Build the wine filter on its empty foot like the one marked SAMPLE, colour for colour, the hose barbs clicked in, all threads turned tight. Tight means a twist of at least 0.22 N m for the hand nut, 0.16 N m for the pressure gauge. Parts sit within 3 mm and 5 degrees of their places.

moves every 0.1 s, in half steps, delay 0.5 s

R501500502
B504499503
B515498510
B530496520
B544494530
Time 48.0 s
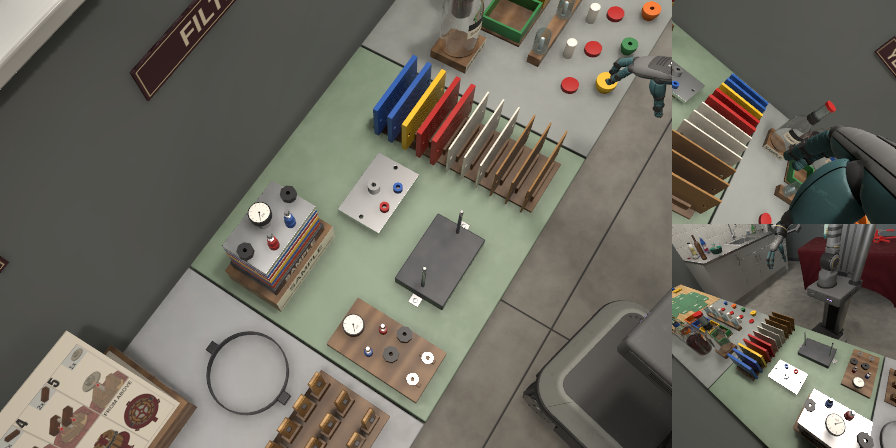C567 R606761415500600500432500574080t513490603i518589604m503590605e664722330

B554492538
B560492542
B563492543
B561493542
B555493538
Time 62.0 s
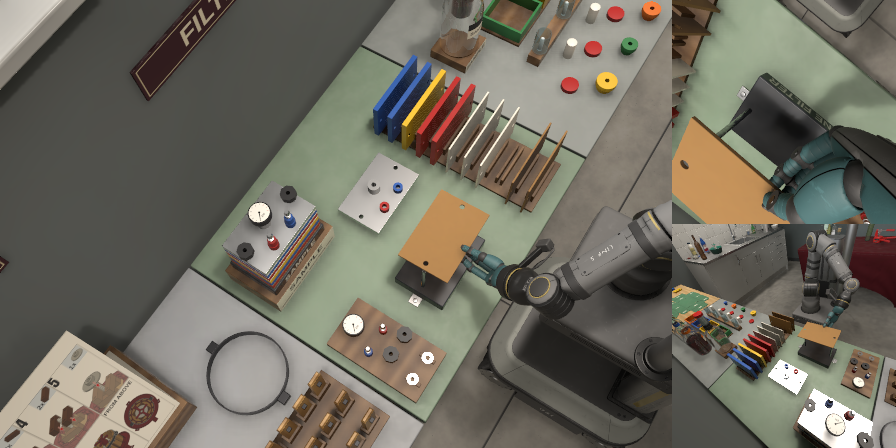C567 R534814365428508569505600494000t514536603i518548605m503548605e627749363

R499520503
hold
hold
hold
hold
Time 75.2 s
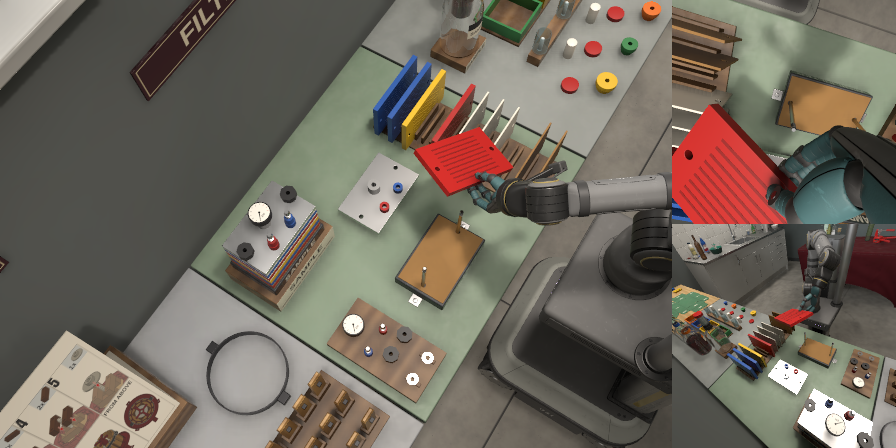C567 R539790391450526583497595468005t516541600i517560608m504558605e638750363

R494560445
R497554457
R499542472
R499530484
R500516493
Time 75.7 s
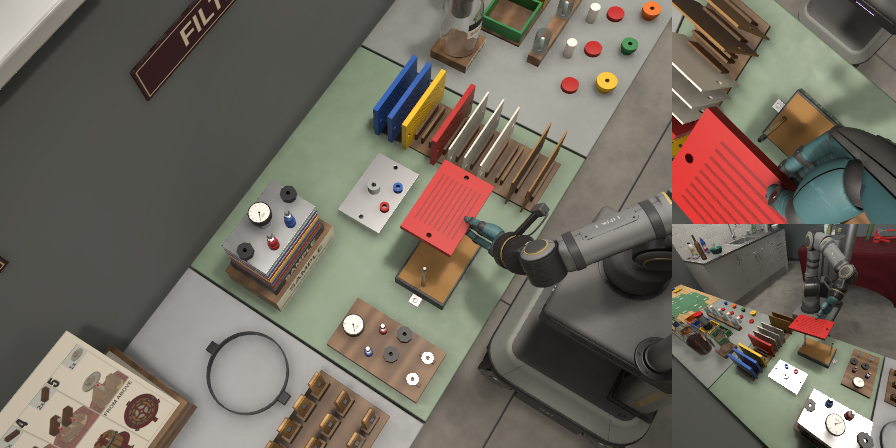C567 R534801374429518568522597498005t516541600i517560608m504558605e632749364

hold
hold
R499500503
hold
hold
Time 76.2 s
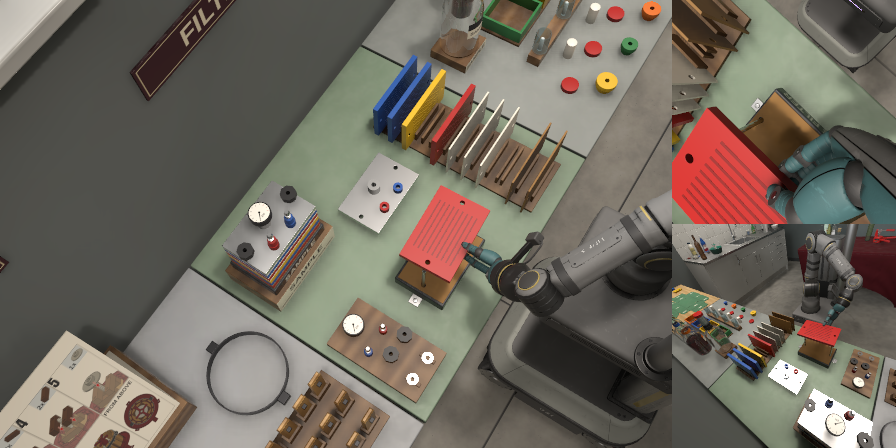C567 R533811366428517567524597500005t516541600i517560608m504558605e624749364

hold
hold
R500498504
hold
hold
R499500503
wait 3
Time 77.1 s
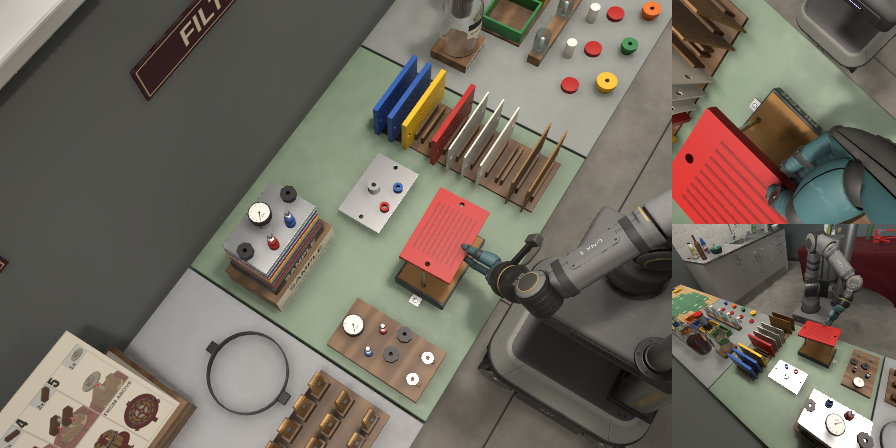C567 R533812366428518567524597500005t516541600i517560608m504558605e623749364

R498504501501504497500
R497512502500506493500
R496518500499508491500
R496522500498508494500
R498522501
R498520501499502498500
R499518503
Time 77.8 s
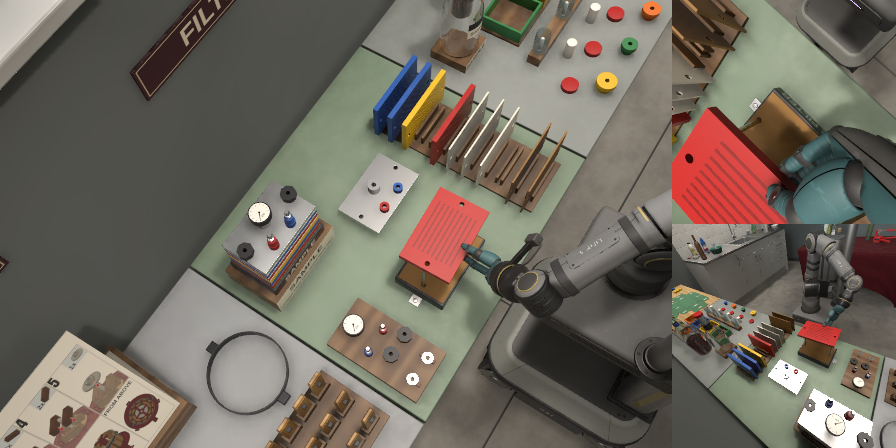C567 R533812366428518567524597500005t516541600i517560608m504558605e623749364

R501518502
hold
R501506502
hold
hold
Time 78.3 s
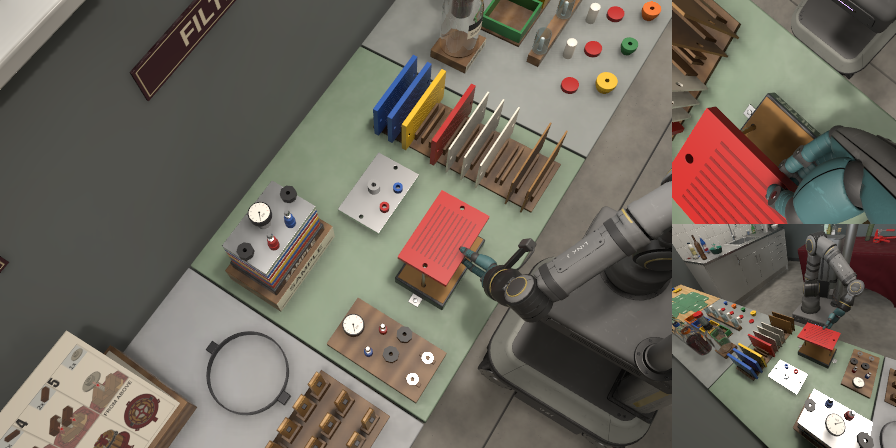C567 R532816366432521570528596498005t516541600i517560608m504558605e618749365

hold
R499500503499502498500
R499500503498502497500
R498510504496502493500
R498522504494502494500
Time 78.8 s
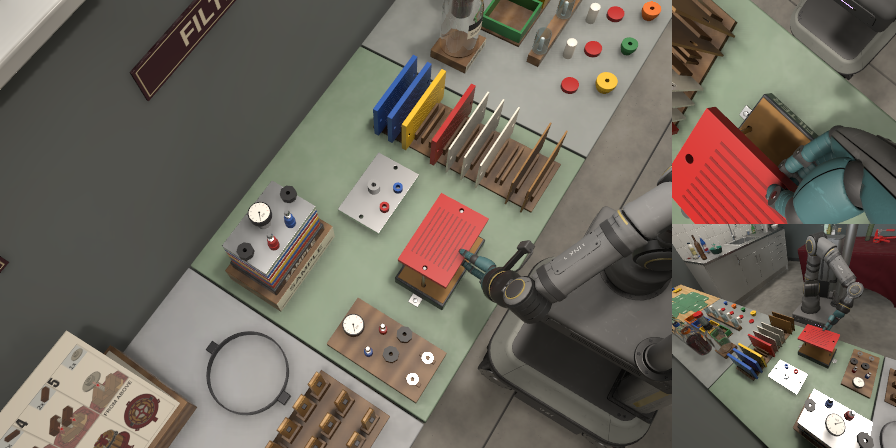C567 R532819366432522570529596498005t516541600i517560608m504558605e616749365

R499546503494500494500
R499566503497500495500
R499580503497500495500
R499582503496500493500
R499568503493500493500
R499550503493500493500
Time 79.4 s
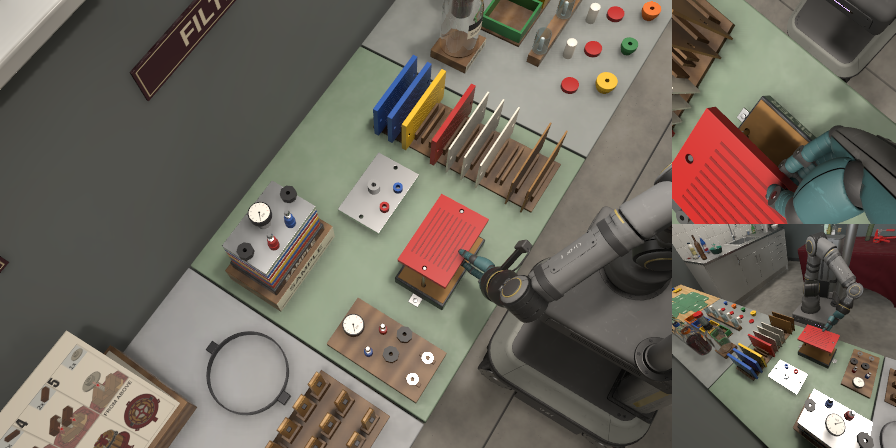C567 R532820366433525570531595496005t516541600i517560608m504558605e615749365

R499530503
R499514503498500497500
hold
hold
hold
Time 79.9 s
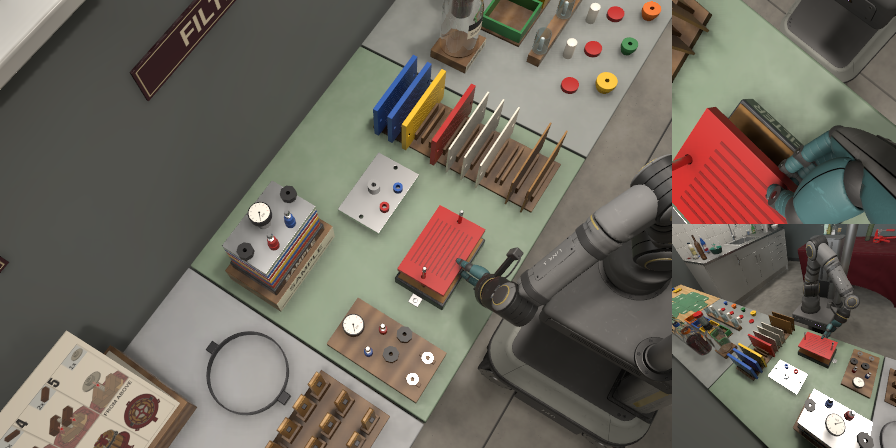C567 R532835366435530570535593493005t516541600i517560608m504557605e606752366

R499502503t500508495i500494499m500496498
Rt501500500i500499500m500499500
R501504502t500499500i500501500m500501500
R503502501t500499500i500502500m500502500
R505500497t499499500
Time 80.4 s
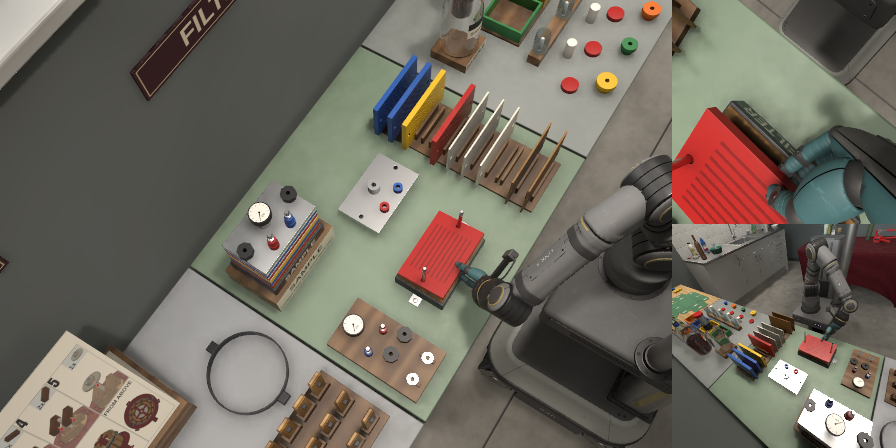C567 R532839366436533569538592491005t516541600i517560608m504557605e604752366

R508500495
R515500490
R521500489
R525498487i500499499
R528494487497502499500
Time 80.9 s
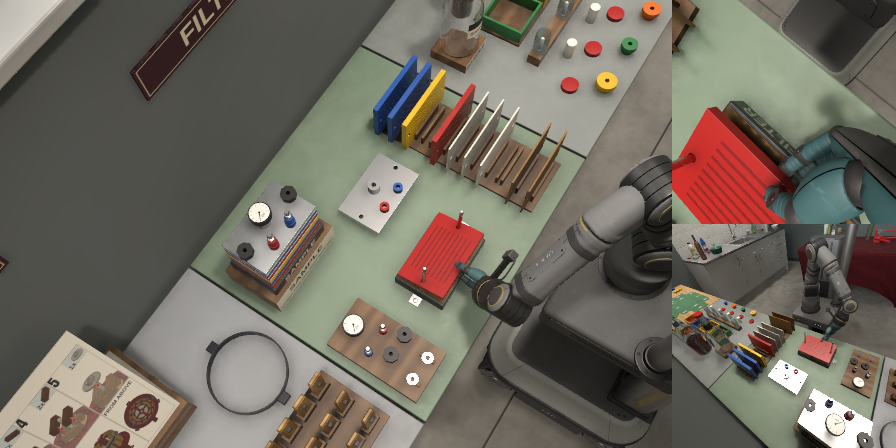C567 R532839366436533569538592491009t516539600i517562608m504559605e603753366

R529482505492510503500
R532470527485522507500t499496501m500498500
R534462557475538516500t498492503i500497499m500498500
R536462576464554522500t498490503i500494499m500497500
R538466583456566528500t498491503i500494499m500496500
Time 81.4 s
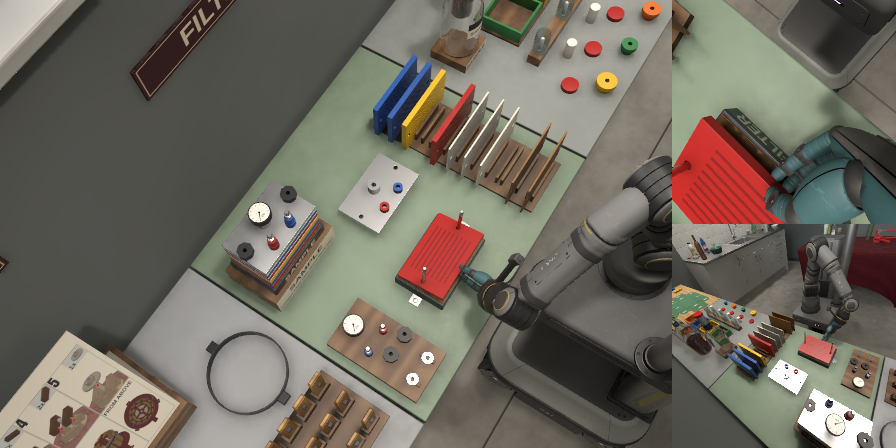C567 R535840364435533569538592491010t516538600i517563608m504561605e605752366

R538472575452574528500i501495499m500495500
R537478566448576530500t499496501
R535482559448578530500
R531482553449578532500i500499500
R528482551448578530500
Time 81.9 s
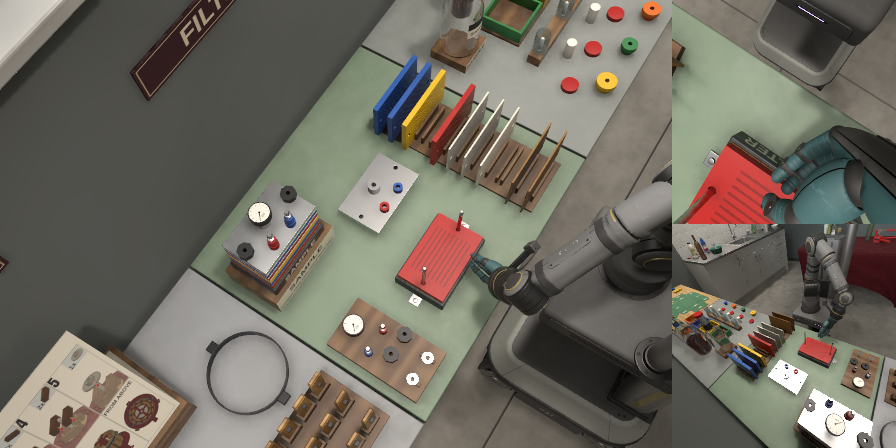C567 R542835370445537575529592475014t514532602i517559606m504558605e617749365

R524480546448576530500e543508485
R522480545448576530500
R519478545449576532500
R516478544451578531500
R516478544450578529500
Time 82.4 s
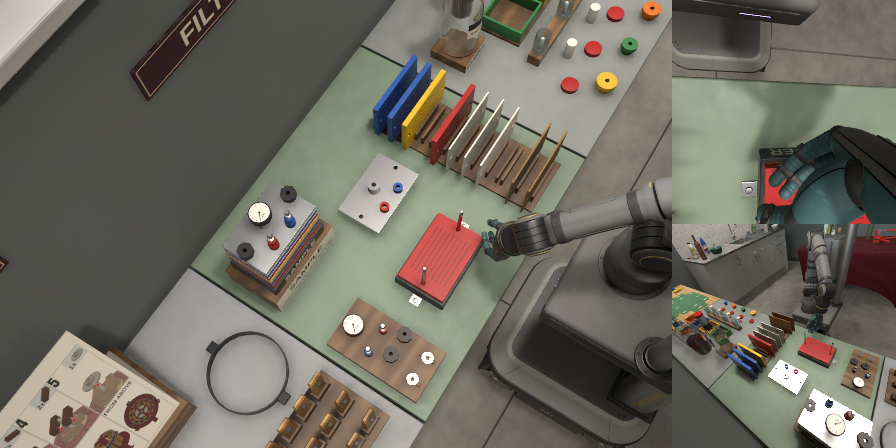C567 R550831384477557579487579439015t513526604i518554605m504554605e631749364

R514476545448576530500
R515476550448576530500
R514476553449576532500
R517476558450578529500
R520474561448578530500
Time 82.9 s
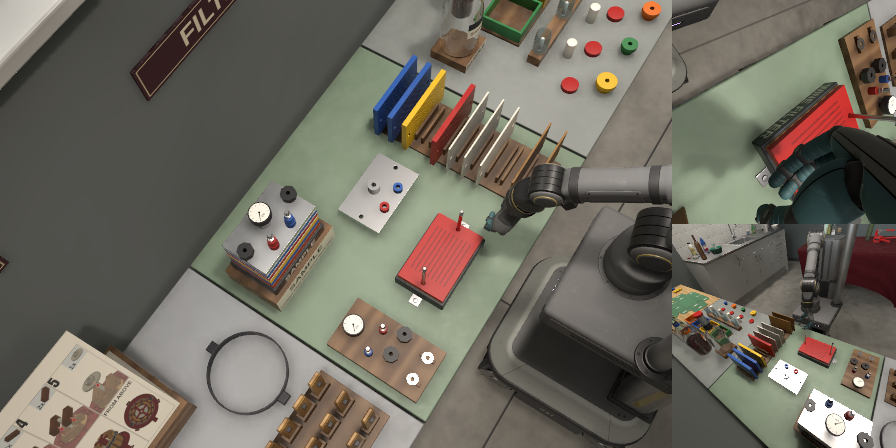C567 R555828392500581559439547436015t513526604i518554605m504553605e639750361

R523474566448576530500
R525476569449576532500
R528478574451576531500
R533480579453574530500
R540484579453570527500
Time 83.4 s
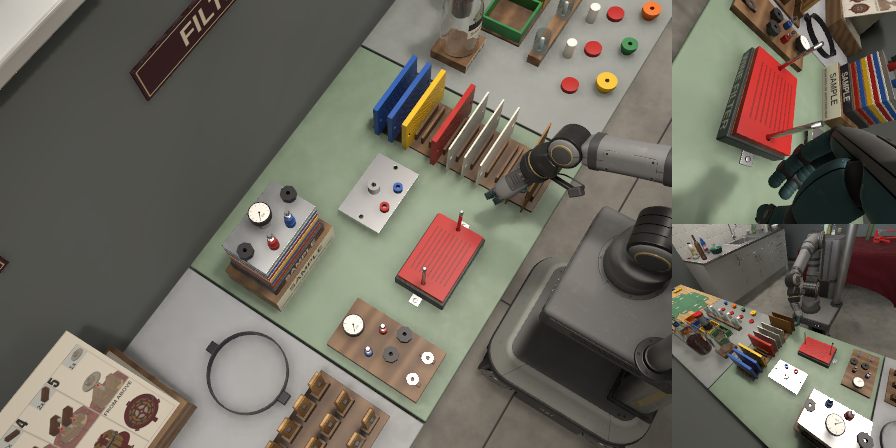C567 R558823400504597525406512469015t513526604i518554605m504553605e643751360

R546490577458564524500
R553498568467550519500
R556508559478536514500
R556516547486520509500
R550522535
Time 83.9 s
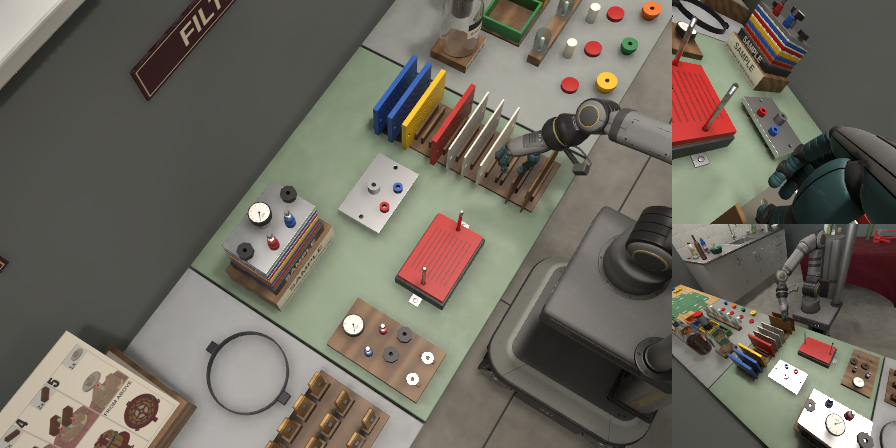C567 R563819413487599491403489521015t513526604i518554605m504553605e645752359

R538522523
R525520513
R511514507
hold
hold
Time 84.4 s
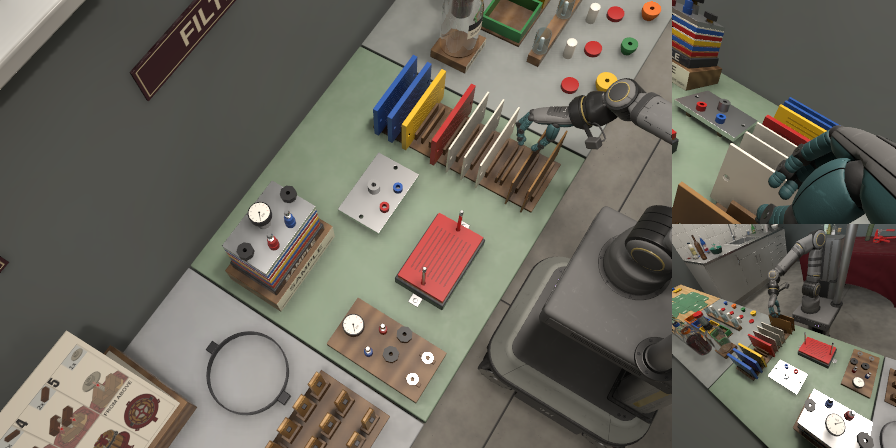C567 R572818426469592476417486555015t513526604i518554605m504553605e644751360

hold
hold
hold
hold
hold
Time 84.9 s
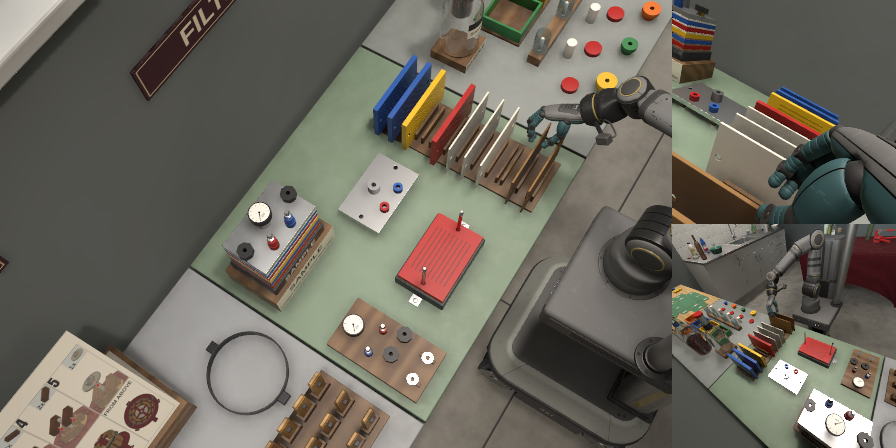C567 R578822429468591476418486556015t513526604i518554605m504553605e642751362

R497500499
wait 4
R501514502502500499500
R503528501
R503538501
R501538502
R499528503
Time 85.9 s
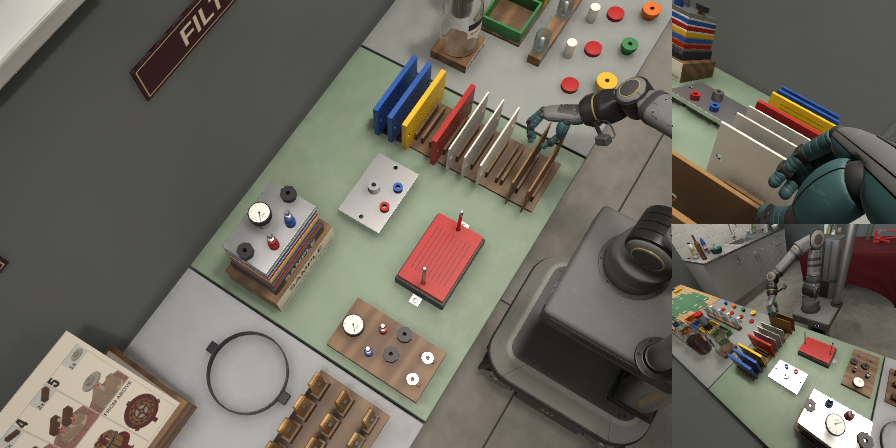C567 R577822428468592476418486556015t513526604i518554605m504553605e642751362

hold
hold
hold
hold
Rt500507500i500494499m500496501
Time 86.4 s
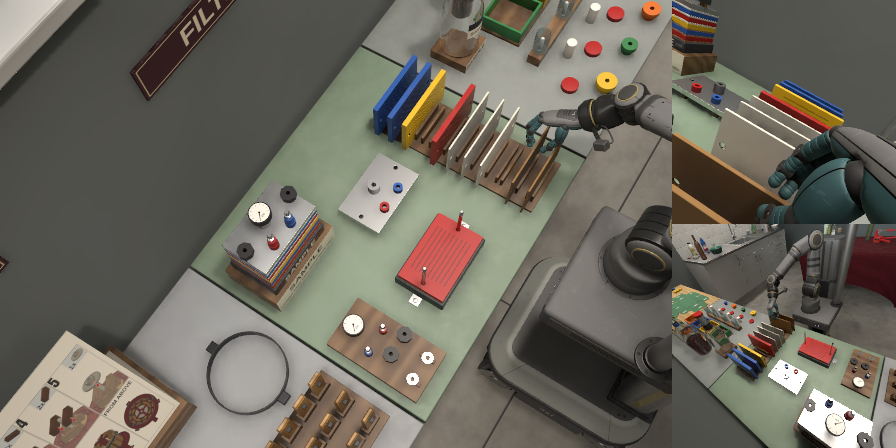C567 R578827429468592476418486555015t513526604i518554605m504553605e641750364

Rt501510498
Rt501510498i500494499m500495500
Rt502511497i500494498
Rt501510497i500494498
Rt501511496i499493497
Rt501512495m499499499
Rt501513494m499498498
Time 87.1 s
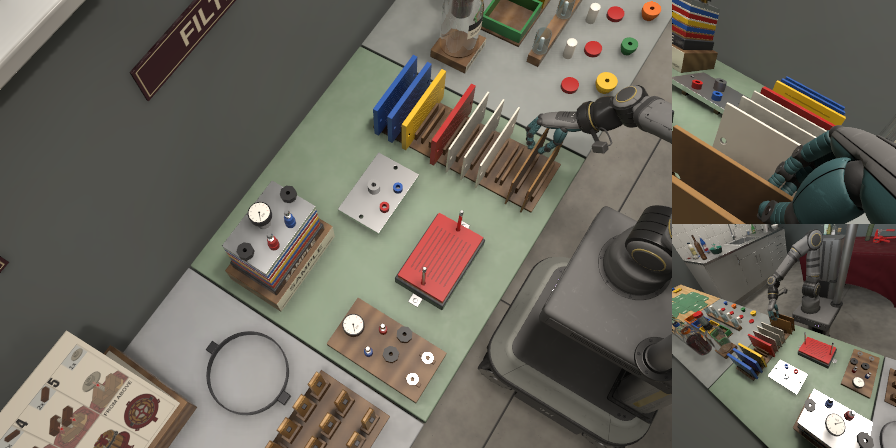C567 R578829429468592477418486556007t513530604i518550605m504551606e640750365

Rt501514494m499497498
Rt501513494m500496498
hold
hold
R500484500
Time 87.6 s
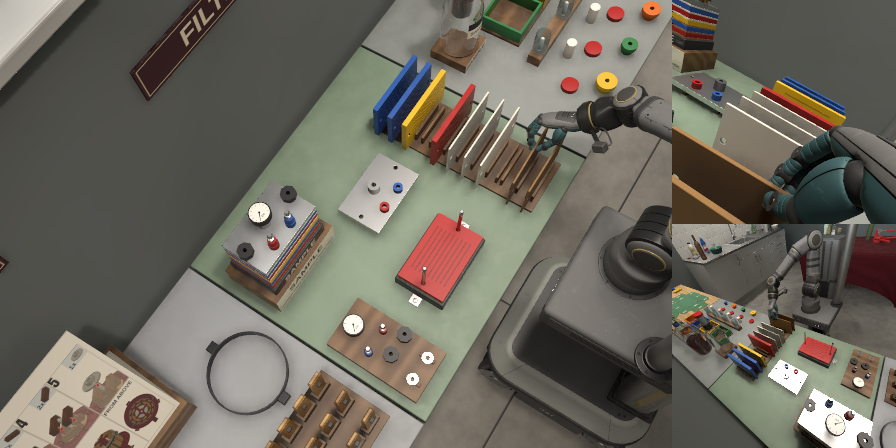C567 R578829429468592477418486556000t514537603i518548604m503549606e640750365

R500462500
R498430501
R498402501
R497378502502500499500
R493368497505496497500
R478382488515484490500
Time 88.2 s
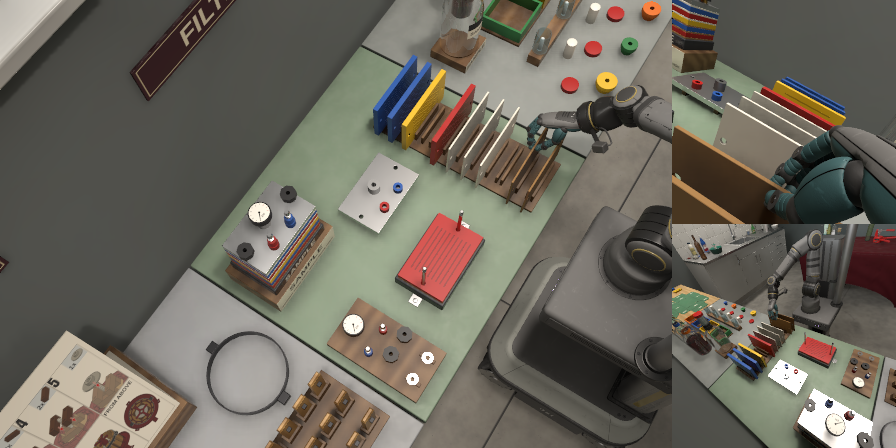C567 R578828429468592476418486556000t514538602i517549605m503549605e640750365

R462410474526468481500
R445446461540452473500
R437474452550442464500
R435492449555434460500
R440502450559432458500
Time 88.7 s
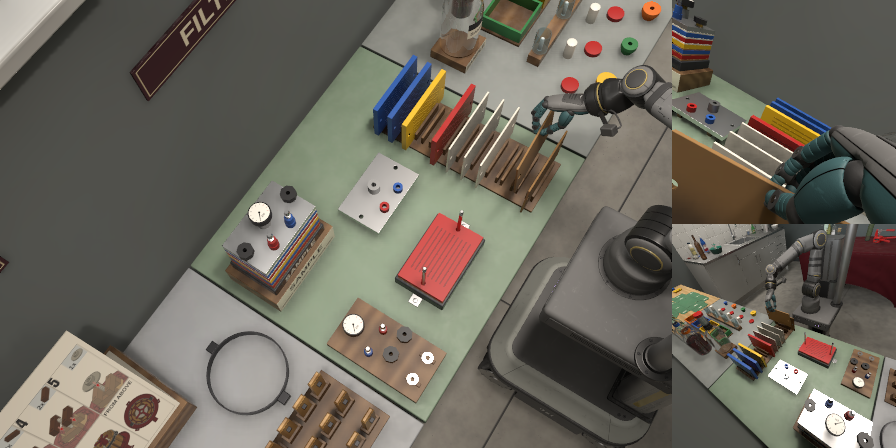C567 R577809429469592477418486555000t514538602i517549605m503549605e645752358

R444506453559430458500
R451508455560430460500
R454508458560430460500
R457508461560432460500
R459508465559432458500
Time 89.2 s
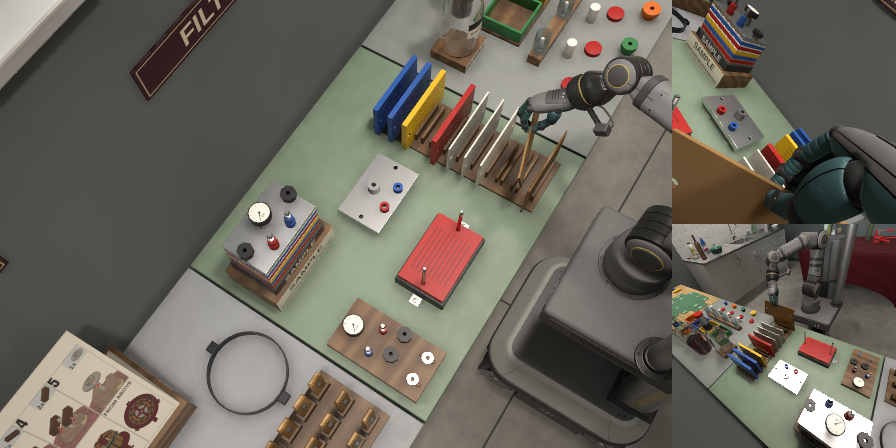C567 R569798422491600497403492524000t514538602i517549605m503549605e645752357

R459506465559432458500
R460506464559430458500
R458504460559430458500
R459504457559430458500
R457504454559432458500
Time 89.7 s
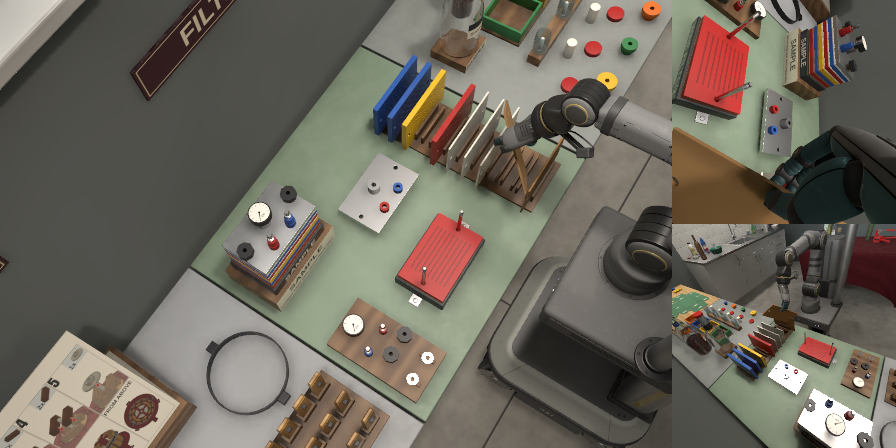C567 R559799414511591540405520478000t514538602i517549605m503549605e642751358

R455506448559432458500
R454506442562432459500
R451508434562430459500
R450510425560432460500
R448514414557432459500
